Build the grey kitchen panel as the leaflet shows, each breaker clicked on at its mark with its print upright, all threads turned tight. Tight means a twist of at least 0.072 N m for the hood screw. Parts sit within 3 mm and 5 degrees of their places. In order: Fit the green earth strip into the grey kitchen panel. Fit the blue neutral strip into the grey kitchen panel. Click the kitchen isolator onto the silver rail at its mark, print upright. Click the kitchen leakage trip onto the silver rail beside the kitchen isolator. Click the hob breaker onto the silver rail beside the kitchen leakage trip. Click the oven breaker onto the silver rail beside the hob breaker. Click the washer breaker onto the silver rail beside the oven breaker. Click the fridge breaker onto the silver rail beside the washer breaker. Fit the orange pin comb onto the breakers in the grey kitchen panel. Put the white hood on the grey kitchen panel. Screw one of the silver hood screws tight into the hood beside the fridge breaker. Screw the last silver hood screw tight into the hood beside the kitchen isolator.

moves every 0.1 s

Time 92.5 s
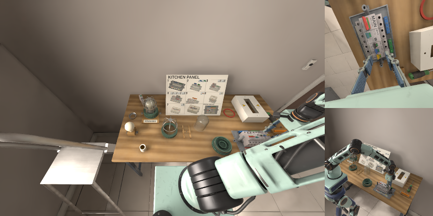C551 R660651322501600500499500600044e602533274 E500550

R498510500
R498511500
R498513501
R498516501
R498517501
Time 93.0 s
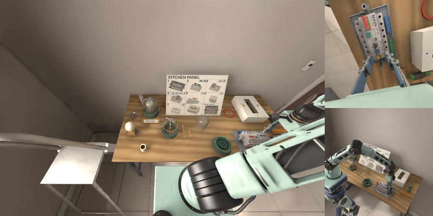C551 R661652322501600500499500600044e604534275 E500550

R498516501
R498512501
R498508501
R498503501
R498500501
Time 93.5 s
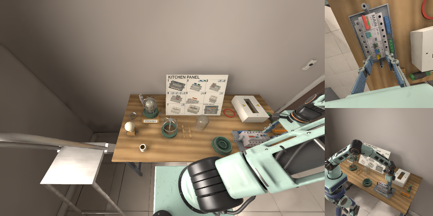C551 R660652322501600500499500600044e603533274 E500550

R498499501
hold
hold
R499499500
R500500500500500501512
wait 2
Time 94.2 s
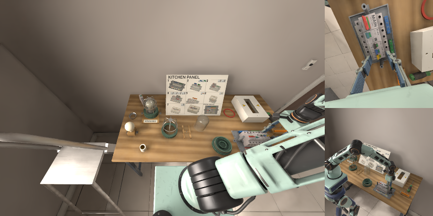C551 R660652322500600500499500600056e603533274 E500550

R500500500
hold
hold
R500486500
R500470500
R500455500501499499500
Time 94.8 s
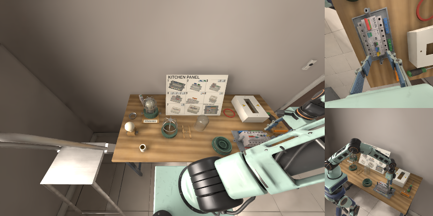C551 R660643322500600501499499600056e601531273 E500550

R500446500502498500500
R499439500502498500500
R499437500503497499500
R493439504504497499500
R484442507504497500503
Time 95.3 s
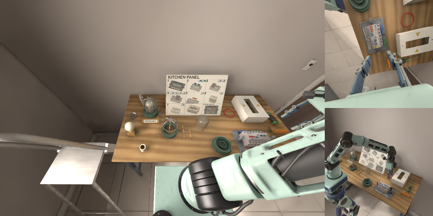C551 R658610323502600507494493600056e589519268 E500550

R469452514504496500500
R457466521504496499500
R448481525503496499500
R443493527503496499500
R442499527503497500500
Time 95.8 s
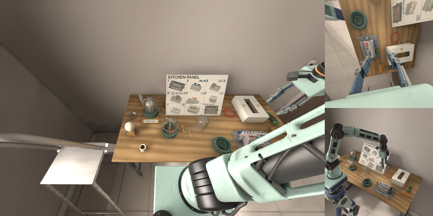C551 R632597335504599514486487598059e569507266 E500550

R441500527504497500500
R443500526504497499500
R442500527504497499500
R441500527503497500500
R442500526503497500500
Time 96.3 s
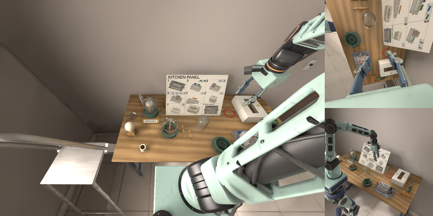C551 R600597349505598521481481596059e550502265 E500550

R442500527504496499500
R442500527504496499503
R442500527503497499500
R443500527503497499500
R443500526502497500500
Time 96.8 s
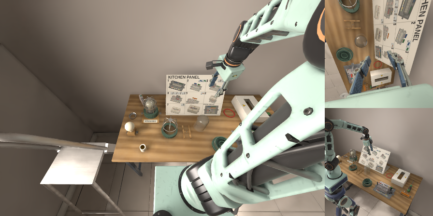C551 R568597363506596526475476594062e539501265 E500550

R442499526501497500500
R441500526500497500500e515502513
R441500525499497500500
R442499525498497501500
R440500525497497501500
